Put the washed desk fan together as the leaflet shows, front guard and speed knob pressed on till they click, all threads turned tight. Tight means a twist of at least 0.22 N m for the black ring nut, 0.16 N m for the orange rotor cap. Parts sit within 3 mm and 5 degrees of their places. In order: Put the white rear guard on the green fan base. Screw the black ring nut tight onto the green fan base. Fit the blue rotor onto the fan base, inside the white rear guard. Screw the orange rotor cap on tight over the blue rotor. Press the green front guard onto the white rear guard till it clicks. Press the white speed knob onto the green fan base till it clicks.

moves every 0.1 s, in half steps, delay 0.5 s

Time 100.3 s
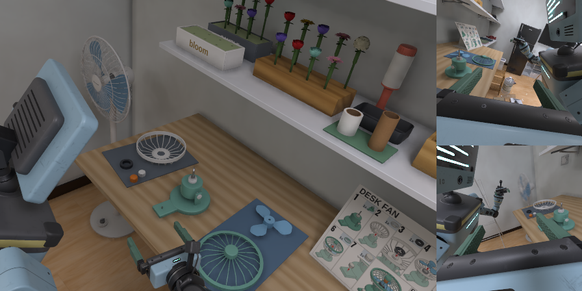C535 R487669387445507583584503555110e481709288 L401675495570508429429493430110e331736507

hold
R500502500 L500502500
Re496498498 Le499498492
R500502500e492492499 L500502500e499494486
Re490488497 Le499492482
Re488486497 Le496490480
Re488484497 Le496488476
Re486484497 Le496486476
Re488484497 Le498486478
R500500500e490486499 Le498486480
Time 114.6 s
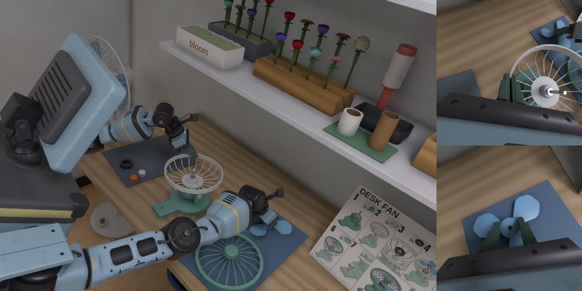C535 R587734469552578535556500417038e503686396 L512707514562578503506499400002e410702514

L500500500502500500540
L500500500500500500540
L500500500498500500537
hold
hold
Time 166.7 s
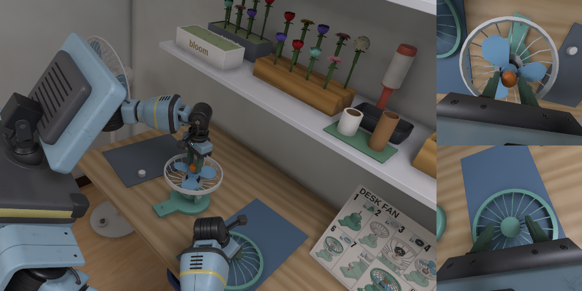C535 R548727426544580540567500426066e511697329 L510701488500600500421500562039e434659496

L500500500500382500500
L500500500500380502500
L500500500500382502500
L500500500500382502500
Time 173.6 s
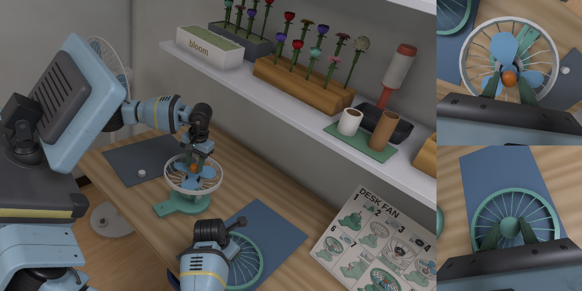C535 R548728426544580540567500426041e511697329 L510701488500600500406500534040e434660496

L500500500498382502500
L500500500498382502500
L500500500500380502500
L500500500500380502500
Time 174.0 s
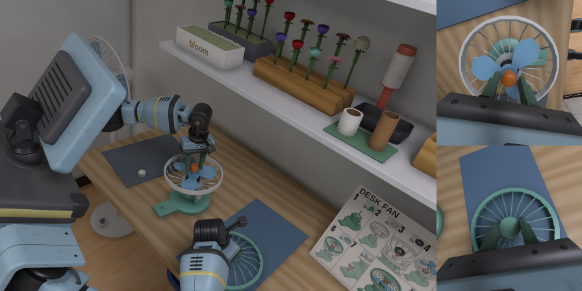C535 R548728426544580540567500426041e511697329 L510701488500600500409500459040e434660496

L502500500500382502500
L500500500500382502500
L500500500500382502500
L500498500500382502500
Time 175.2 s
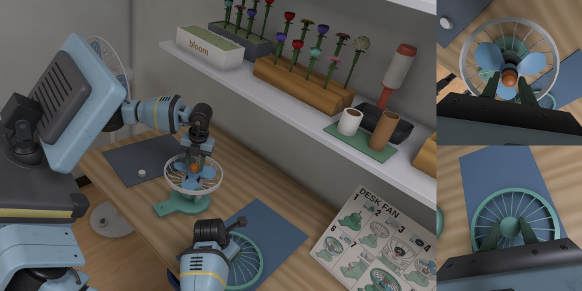C535 R548728426544580540567500426041e511697329 L510701488500600501600500501040e434659496

L500500500498474500500
L500500500500496500500
hold
hold
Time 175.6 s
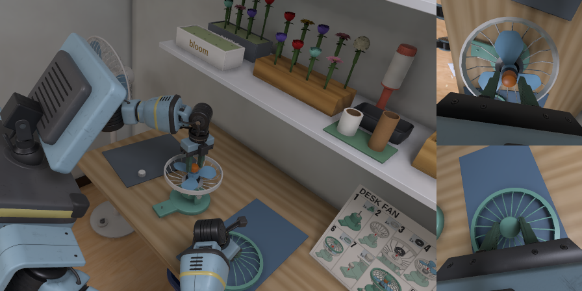C535 R548728426544580540567500426041e511697329 L510701488500600500564500577040e434659496

hold
L500502498500502500460
L500504498
L500504500500502500500
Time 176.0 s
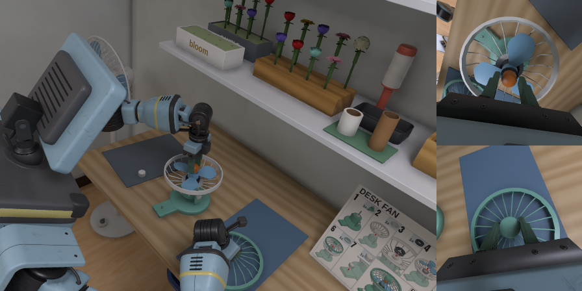C535 R548728426544580540567500426041e511697329 L510701488500600500546500589040e434659496

L500504498500510500500
L500504498500548500500
L500504498500590500500
L500506500500612498500
L500506500500620498500
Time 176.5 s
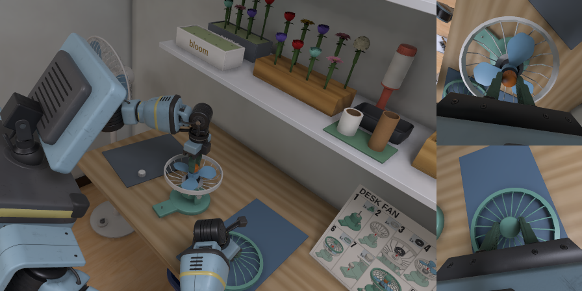C535 R548728426544580540567500426041e511697329 L511701488500600500547500588029e434659496

L500506500500620498500
L500506500500620496500
L500506500500620496500
L500506500500622496500
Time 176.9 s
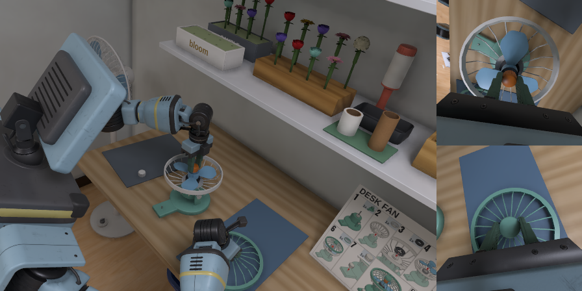C535 R548728426544580540567500426041e511697329 L510701488500600500580500560029e434659495

L500504500500620496500
L500504500498620496500
L500504498498620496500
L500504498498622496500
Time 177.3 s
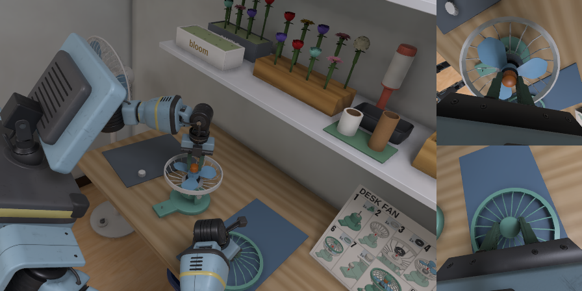C535 R548728426544580540567500426041e511697329 L510702488499600500597501477029e434659495

L500504498498622498500
L500504498498620498500
L500504498498620498500
L500504498498620498500
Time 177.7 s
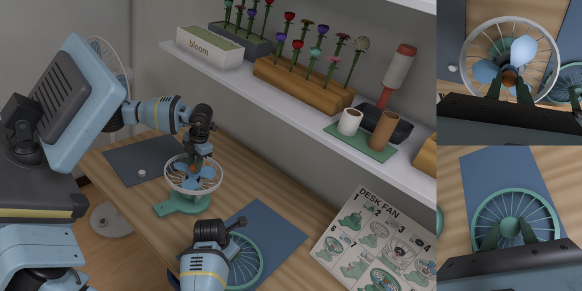C535 R548728426544580540567500426041e511697329 L510702488499600501545501411029e434659495

L500504498498622498500
L500504498498620498500
L500504498498622498500
L500504498498622498500
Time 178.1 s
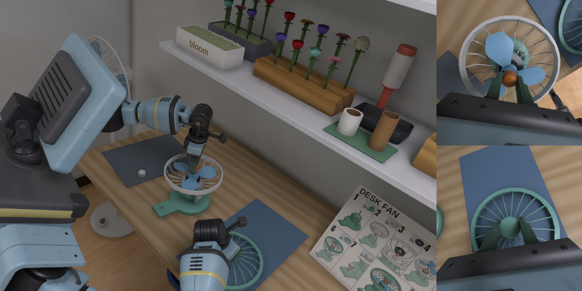C535 R548728426544580540567500426041e511697329 L510702488500600501460501408029e434660496

L500504498498620498500
L500504498498620496500
L500504498498622496500
L500504498498620496500
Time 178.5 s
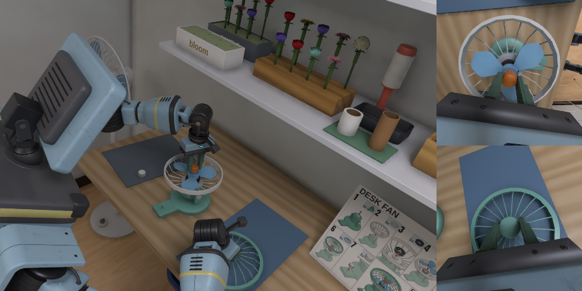C535 R548728426544580540567500426041e511697329 L510702488500600501404500472029e434660495

L500504498498620496500
L500504498498614496500
L500504498498574498500
hold
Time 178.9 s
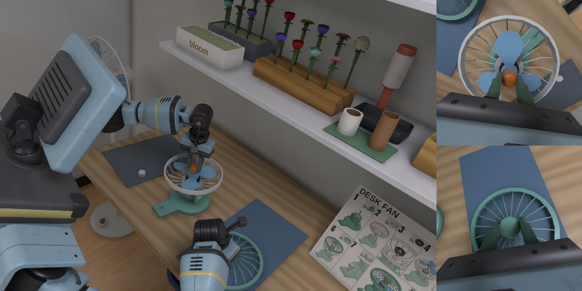C535 R548728426544580540567500426041e511697329 L510702488500600501417499556029e434660495

hold
hold
L500500500500500500500
hold
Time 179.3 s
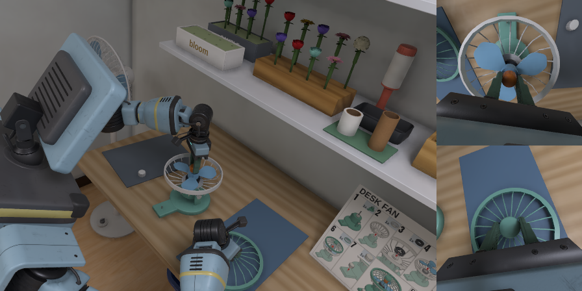C535 R548728426544580540567500426041e511697329 L511702488500600501478499597029e434660495

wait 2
L500502500498498500511
L500504498498490500500
L500502498498450500500
L500498500498406500500
L500498500498386502500
L500500500500382502500
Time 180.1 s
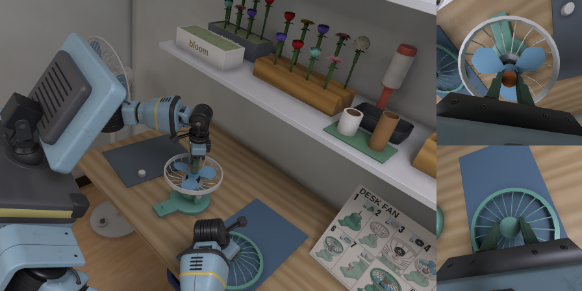C535 R548728426544580540567500426041e511697329 L511702488500600501489499599029e434660495

L500500500500382502500
L500500500500382502500
L500500500500382502500
L500500500500382502500
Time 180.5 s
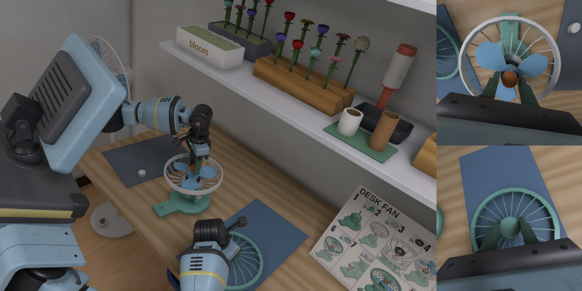C535 R548728426544580540567500426041e511697329 L511702488500600500446500584040e434660496

L500500500500382502500
L500500500500382502500
L500500500500382502500
L500500500500382502500
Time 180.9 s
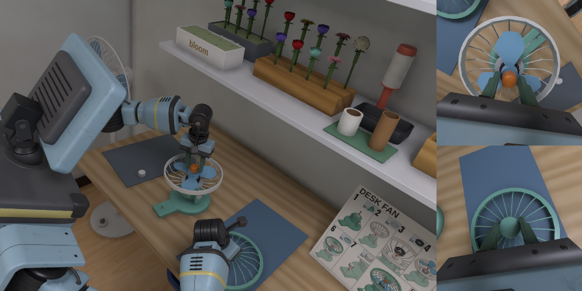C535 R548728426544580540567500426041e511697329 L511702488500600500403500523040e434660496

L500500500500382502500
L500500500500382502500
L500500500500380502500
L500500500500382502500
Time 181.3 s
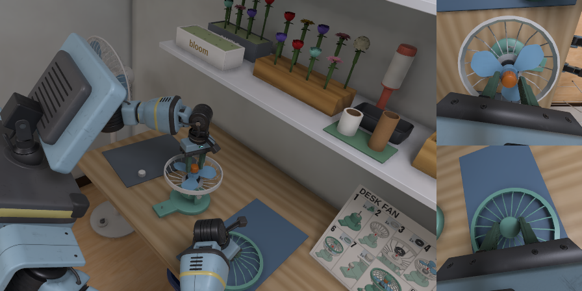C535 R548728426544580540567500426041e511697329 L511702488500600500426500432040e434660496

L500500500500382502500
L500500500500382502500
L500500500500382502500
L500500500500382502500
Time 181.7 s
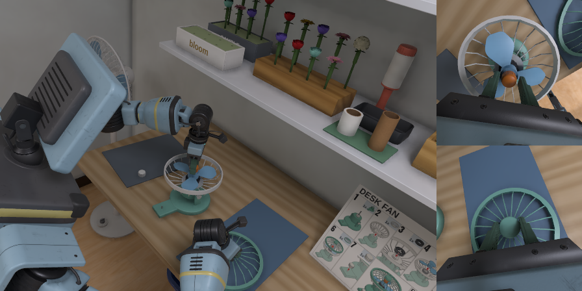C535 R548728426544580540567500426041e511697329 L510702488500600500494500400040e434660495

L500500500500382502500
L500500500500382502500
L500500500500382502500
L500500500500380502500
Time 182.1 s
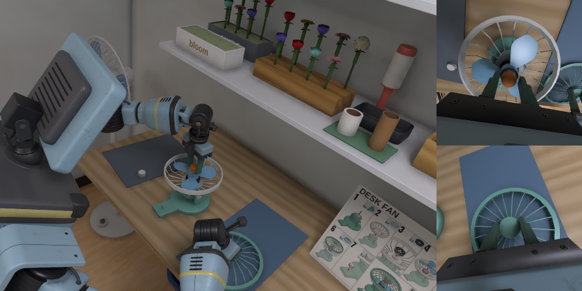C535 R548728426544580540567500426041e511697329 L510702488500600500580500439040e434660495

L500500500500380502500
L500500500500390502500
L500500500500430502500
L500500500500474500500
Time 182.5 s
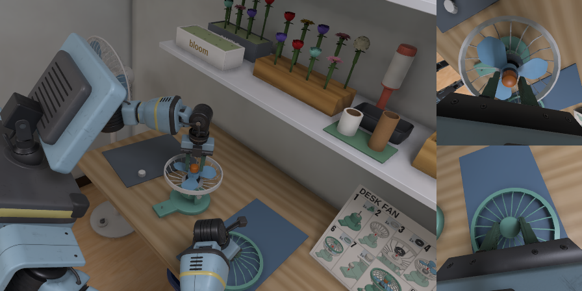C535 R548728426544580540567500426041e511697329 L511702488500600500598500522040e434660495

hold
hold
hold
L500500500500502500460
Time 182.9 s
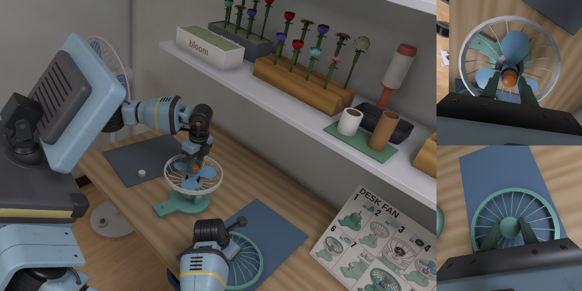C535 R548728426544580540567500426041e511697329 L511702488500600500551500586040e434660495

L500502500
L500502500500502500500
L498502498500510500500
L498502500500550500500
